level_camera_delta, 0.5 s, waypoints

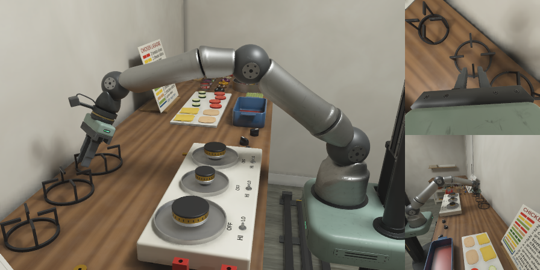R -321 432 865, -40 87 -29, -58 0 81, 24. Base. Camera 518, 0 38 93, 100 -1 0

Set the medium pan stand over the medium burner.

R498533501500499501500 B500500500
